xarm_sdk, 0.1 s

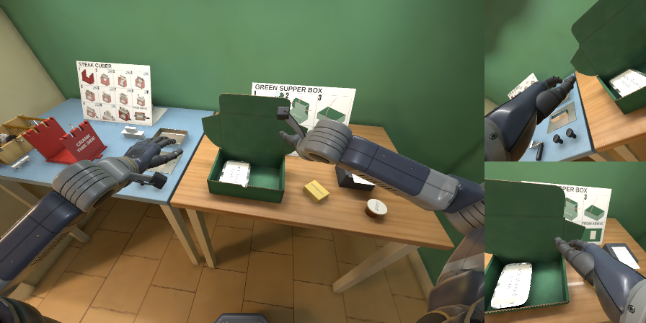R 539 -126 1050, 22 42 -88, 83 -56 -6, 26, tips 69 88 87, 31 124 113, 6 134 120, -21 126 114, -45 106 98. L 495 233 1052, 37 -4 -93, -92 8 -38, 31, tips 69 -88 86, 32 -130 109, 6 -139 115, -21 -131 110, -46 -111 96. Base. Head 0 45. Camera 114 1 1459, 71 0 -71, 0 -100 0
right.set_servo_cartesian([539.0, -126.1, 1050.0, -176.2, -28.0, 54.0])
right.set_gripper_position(234)
right.move_thumb(69.0, 87.5, 86.6)
right.move_index(31.1, 124.5, 113.1)
right.move_middle(5.6, 133.5, 119.5)
right.move_ring(-20.7, 126.0, 113.6)
right.move_little(-45.0, 105.8, 98.3)
left.set_servo_cartesian([494.5, 232.9, 1051.6, -157.9, -0.2, -95.0])
left.set_gripper_position(277)
left.move_thumb(68.5, -87.7, 86.4)
left.move_index(32.4, -129.5, 109.2)
left.move_middle(5.8, -138.5, 115.2)
left.move_ring(-21.3, -130.7, 110.2)
left.move_little(-46.2, -110.6, 95.7)
base.move(0.0, 0.0, 0.0)
head.move(0.0, 45.0)

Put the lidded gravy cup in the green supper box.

right.set_servo_cartesian([531.2, -143.9, 1049.9, -182.5, -24.4, 62.8])
right.move_thumb(69.1, 87.3, 86.8)
right.move_index(31.1, 124.5, 113.0)
right.move_middle(6.0, 134.0, 119.2)
right.move_ring(-20.7, 126.1, 113.5)
right.move_little(-45.0, 105.7, 98.4)
left.set_servo_cartesian([494.8, 233.3, 1051.3, -157.9, -0.2, -94.9])
left.set_gripper_position(276)
left.move_thumb(68.8, -87.6, 86.4)
left.move_index(32.5, -129.5, 109.2)
left.move_middle(5.8, -138.5, 115.1)
left.move_ring(-21.3, -130.7, 110.3)
